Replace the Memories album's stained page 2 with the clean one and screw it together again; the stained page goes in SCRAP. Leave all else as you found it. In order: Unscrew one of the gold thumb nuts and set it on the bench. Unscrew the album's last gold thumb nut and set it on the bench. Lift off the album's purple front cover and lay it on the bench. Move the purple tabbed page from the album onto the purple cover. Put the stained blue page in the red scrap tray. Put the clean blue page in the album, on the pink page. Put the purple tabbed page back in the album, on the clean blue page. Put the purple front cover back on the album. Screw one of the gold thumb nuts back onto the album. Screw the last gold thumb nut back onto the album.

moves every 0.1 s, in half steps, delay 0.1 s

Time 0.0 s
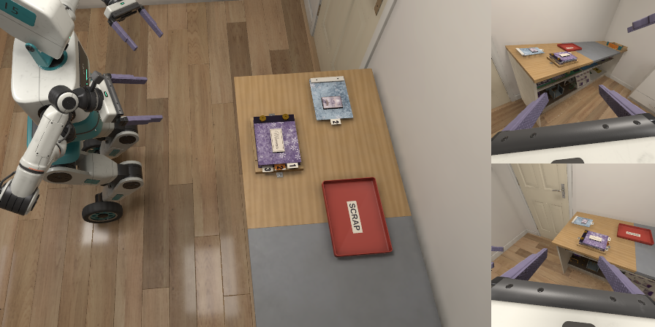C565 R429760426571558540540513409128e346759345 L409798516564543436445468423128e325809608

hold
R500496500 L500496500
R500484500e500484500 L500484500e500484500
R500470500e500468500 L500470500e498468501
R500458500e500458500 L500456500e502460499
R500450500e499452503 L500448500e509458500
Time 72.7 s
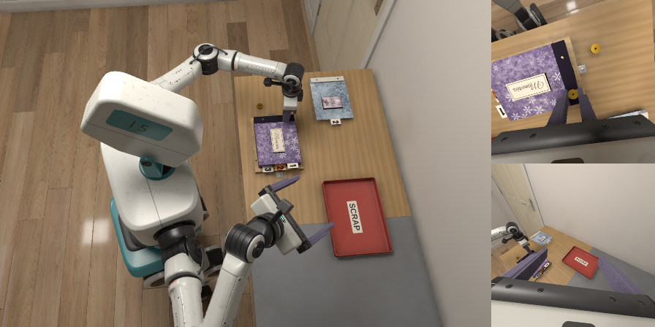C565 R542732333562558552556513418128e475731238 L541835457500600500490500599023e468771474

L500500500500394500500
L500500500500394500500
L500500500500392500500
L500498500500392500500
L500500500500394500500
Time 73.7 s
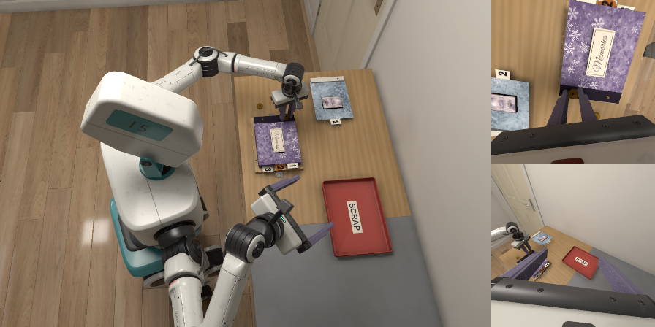C565 R542732333562558552556513418128e475731238 L541835457500600500417500445023e468775474

L500500500500394500500
L500498500500394500500
L500500500500392500500
L500500500500392500500
L500500500500392500500
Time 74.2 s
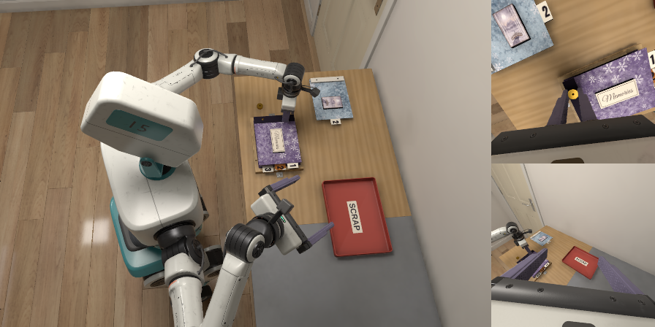C565 R542732333562558552556513418128e475731238 L541835457500600500504500400023e468776473

L500498500500392500500
L500500500500394500500
L500500500500394500500
L500498500500392500500
L500498500500392500500
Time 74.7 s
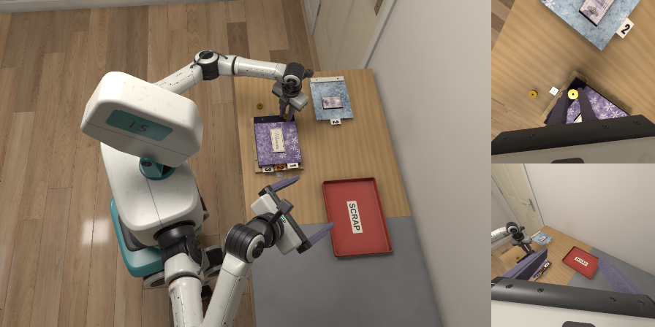C565 R542732333562558552556513418128e475731238 L541835457500600500588500452023e468778473

L500500500500392500500
L500500500500392500500
L500498500500394500500
L500498500500394500500
L500500500500392500500
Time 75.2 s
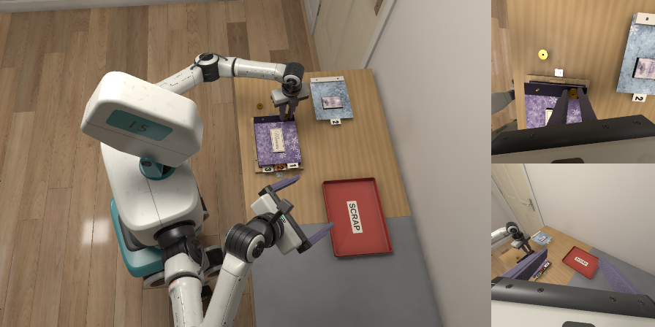C565 R542732333562558552556513418128e475731238 L541835457500600500586500550023e468780472

L500500500500400500512
L500500500500438500500
hold
hold
L500500500500500500500
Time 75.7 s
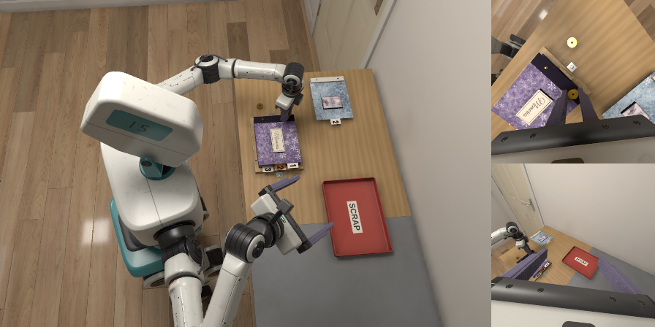C565 R542732333562558552556513418128e475731238 L541835457500600500553500585035e468781472

hold
L500500500500508500500
L500500500500546500500
L500498500500586500500
L500498500500604500500
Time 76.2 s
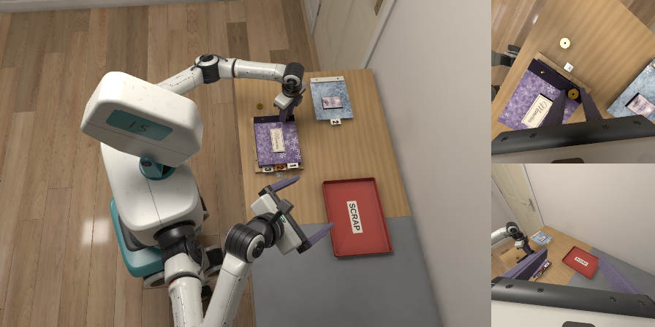C565 R542732333562558552556513418128e475731238 L541835457500600500579500562035e468780472

L500500500500606500500
L498502501500606500500
L500500500500608500500
L500500500500608500500
L500500500500608500500
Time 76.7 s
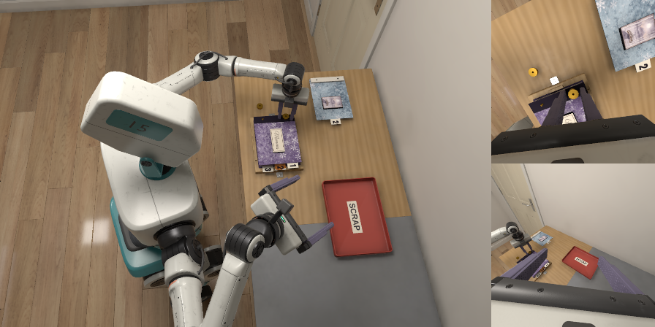C565 R542732333562558552556513418128e475731238 L541835457500600500594500465035e468778473

L500500500500606500500
L502500499499606498500
L500500500499608498500
L500500500500608500500
L500500500500606500500
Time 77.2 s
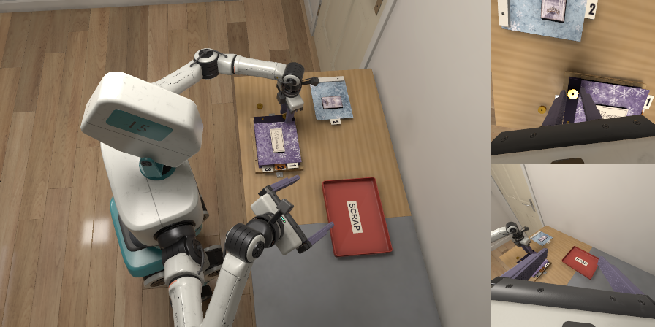C565 R542732333562558552556513418128e475731238 L541835457500600500518500402035e468776474

L500500500500606500500
L500498500500608500500
L500500500500608500500
L500500500500606500500
L500500500500606500500
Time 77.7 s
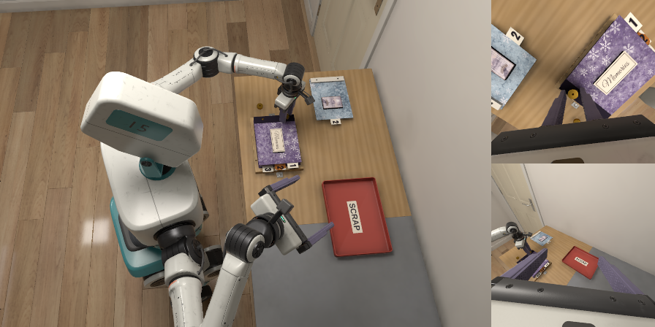C565 R542732333562558552556513418128e475731238 L541835457500600500425500434035e468774474

L500500500500608500500
L500500500500608500500
L500500500500606500500
L500500500500606500500
L500500500500608500500
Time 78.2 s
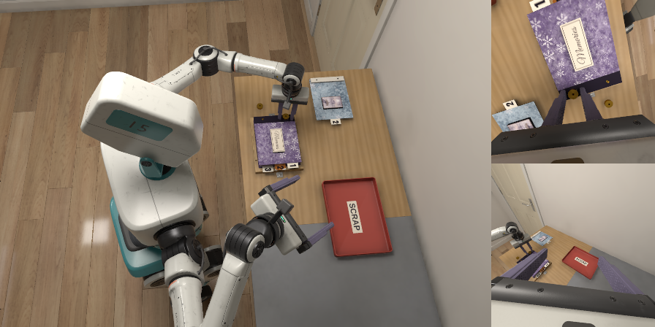C565 R542732333562558552556513418128e475731238 L541835457500600500404500530035e468772474

L500500500500608500500
L500500500500608500500
L500500500500606500500
L500500500500606500500
L500500500500600500500
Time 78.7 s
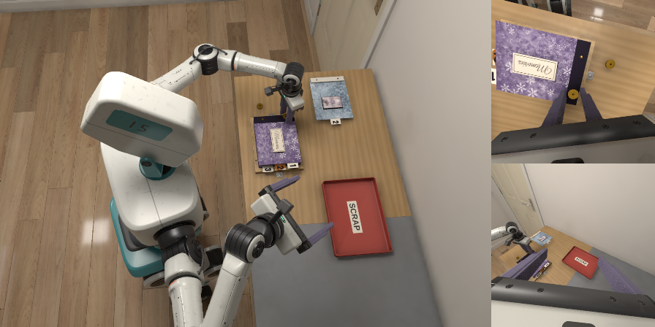C565 R542732333562558552556513418128e475731238 L541835457500600500476500597035e468771475

L500500500500562500500
hold
L500500500502502499500
L500500500502500499465
hold
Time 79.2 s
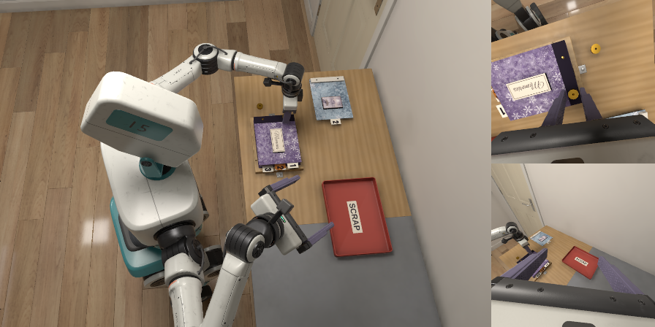C565 R542732333562558552556513418128e475731238 L541835457500600500504500600035e468771475

hold
hold
hold
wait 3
L500500500498456501500
L500500500498412501500
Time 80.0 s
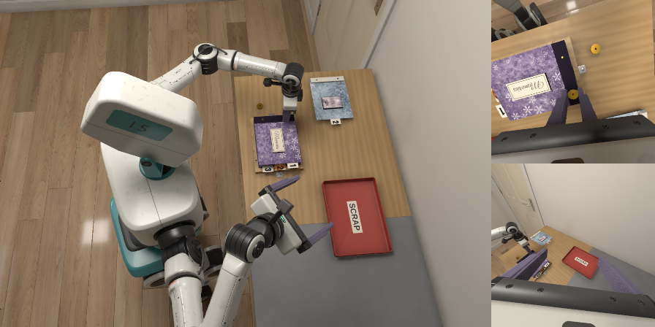C565 R542732333562558552556513418128e475731238 L541835457500600500499500600025e468771475

L500500500500398500500
L500500500500396500500
L500500500500396500500
L500498500500396500500
L500500500500396500500
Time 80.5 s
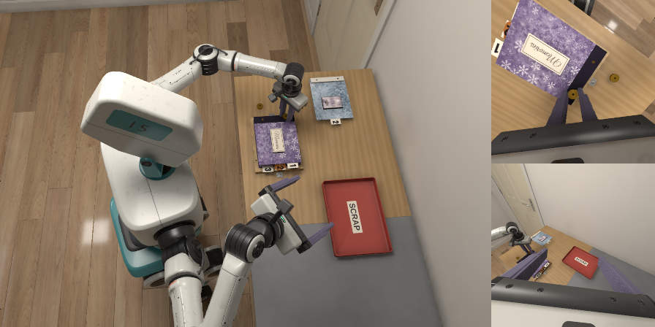C565 R542732333562558552556513418128e475731238 L541835457500600500416500555025e468772474

L500500500500396500500
L500500500500396500500
L500498500500396500500
L500500500500396500500e499512498
L500500500500396500500
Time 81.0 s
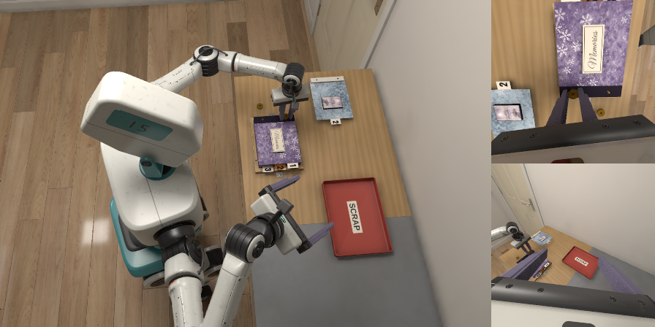C565 R542732333562558552556513418128e475731238 L541835457500600500409500459025e468774474

L500500500500396500500
L500498500500396500500
L500500500500396500500
L500500500500396500500
L500498500500396500500
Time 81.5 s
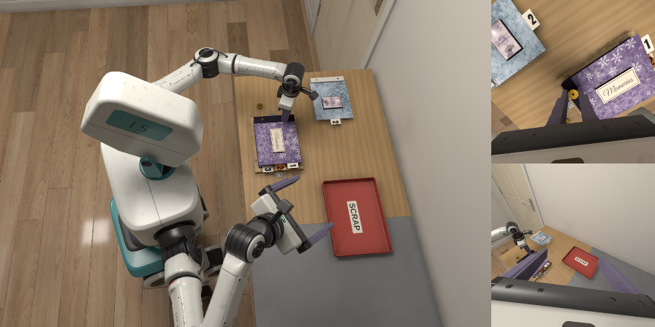C565 R542732333562558552556513418128e475731238 L541835457500600500485500401025e468776473

L500498500500396500500
L500500500500396500500
L500500500500396500500
L500498500500396500500
L500498500500396500500
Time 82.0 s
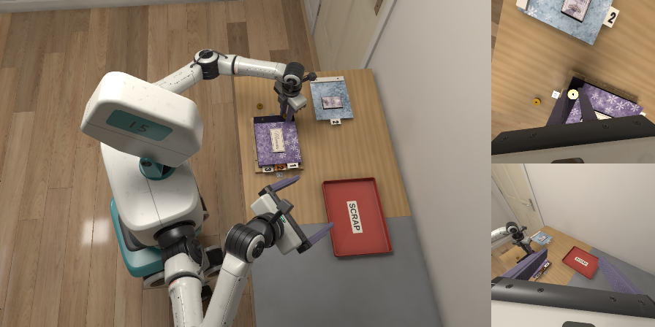C565 R542732333562558552556513418128e475731238 L541835457500600500575500434025e468777473

L500500500500396500500
L500500500500396500500
L500498500500396500500
L500498500500396500500
L500500500500396500500
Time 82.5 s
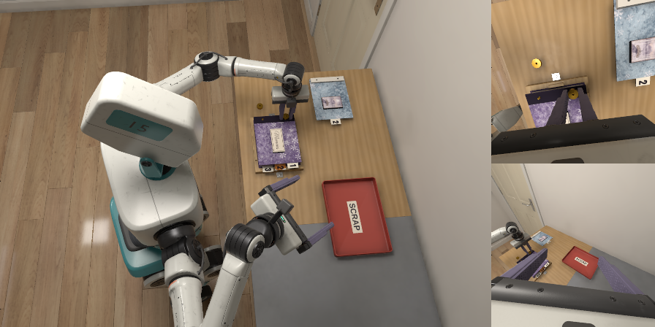C565 R542732333562558552556513418128e475731238 L541835457500600500596500527025e468779473

L500498500500400500500
L499492498500426500500
L499486498500454500500
L500488500500478500500
hold
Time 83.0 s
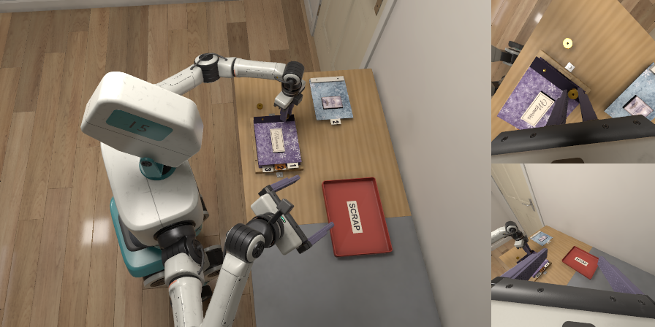C565 R542732333562558552556513418128e475731238 L541833457501600500557500582025e468780472

hold
hold
L498492522500516500500
L497488545500532500500
L494492569500538500500
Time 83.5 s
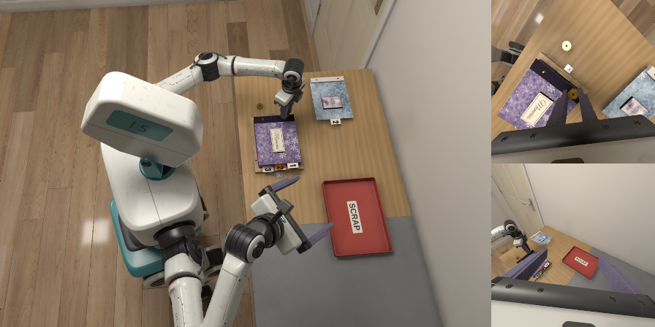C565 R542732333562558552556513418128e475731238 L540831462500600500566500575025e467778474

L492502583500538500500
L494528578500538500500
L497554558502538499500
L498566530502538499500
L500562509502536499500
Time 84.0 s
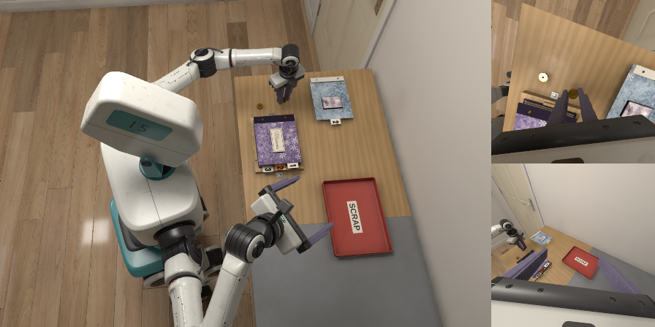C565 R542732333562558552556513418128e475731238 L539841479500600500589500546025e464780476

L501544502502522499500
L500526500500508500515
L499512498
hold
hold
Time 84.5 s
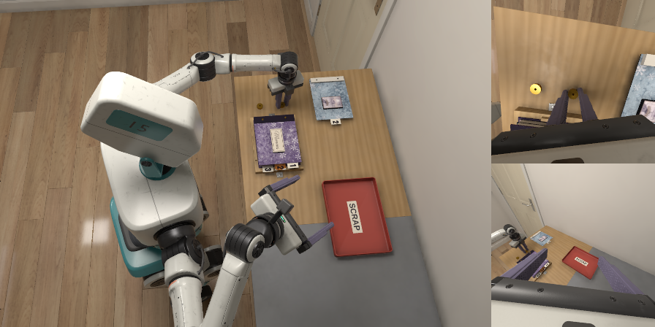C565 R542732333562558552556513418128e475731238 L539848479500600500593500537040e464782475

hold
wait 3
R503528505497490499460 L501500502500546500500
R507558510496480500460 L501500502500592500500
R510580510494474501460 L502500499500606500500
R511594512493468499500 L501500497500608500500
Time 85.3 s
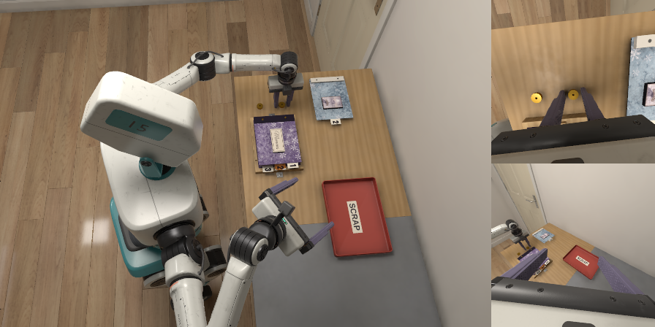C565 R543740334557559557564511424128e482740235 L539848479500600500600500493040e464781476

R512598510492466498500 L500500500500608500500
R512598505490466498500 L500494500500604500500
R508600502491466500500e556632520 L500472500500576500500
R504602500491466500460e546638532 L499448498499546498540
R501604497490468498460e522624533 L497424490500532496540
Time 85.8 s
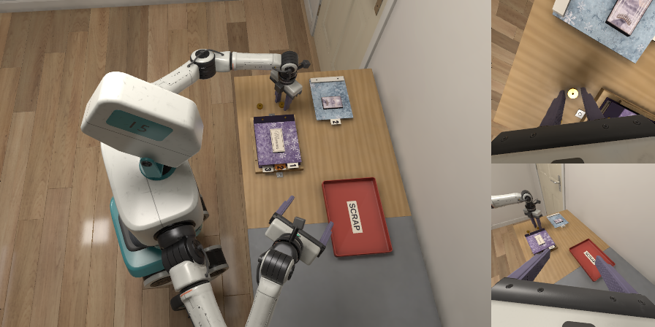C565 R546768336537563568586506449092e498777239 L539844479500600500559500419040e464778477

R497604495490468498466 L496416480502528490540
R496604488491468500500 L493434456503522480540
R499604485491468500500 L486462435504516473540
R500602482490466498500 L485480424504514469536
R500600479490466498500 L484488423504512466500
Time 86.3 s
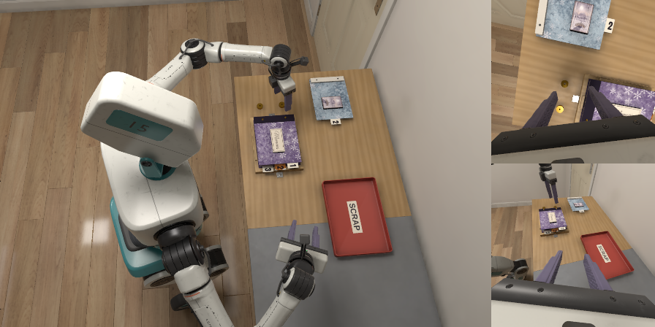C565 R546797334515568571598502478054e494800246 L537827467518598502539495408080e452775485

R503600476490468498500 L485492420505512468500
R502596474490468498500 L485492420505512468500
R501576477492474498500 L483492421507512467500
R500552482495482498500 L484492423507512467500
R500528491 L484490423508514468500
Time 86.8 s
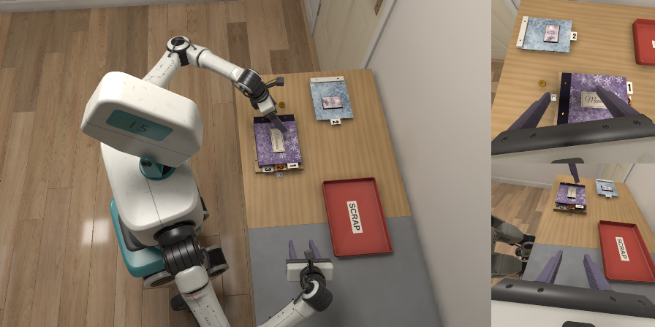C565 R546821327496573568600500506054e491805247 L532824446549587505526491404116e441780489

R501510497497498499500 L486492426512514471500
L493506445514518479500
L504520469516520487500
L507518487511512494500
hold
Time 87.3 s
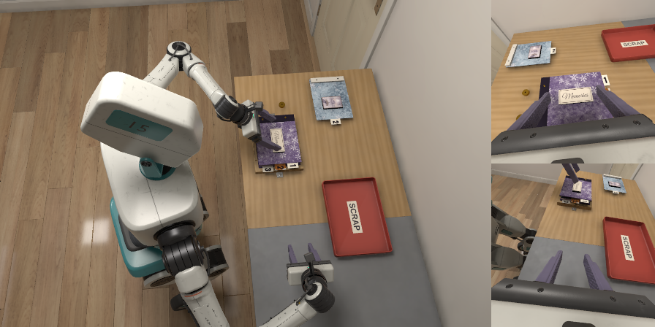C565 R546824327494574567600500509054e491805247 L530826431567574506509500400116e442785488

hold
hold
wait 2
L501500502
hold
hold
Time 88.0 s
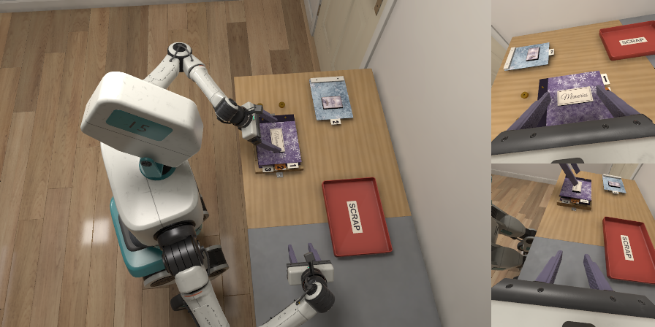C565 R546823327494574567600500509054e491805247 L531826431567574506509500400116e442785488

hold
L507520501
L513538500
L515538499
L512528501
L505516502
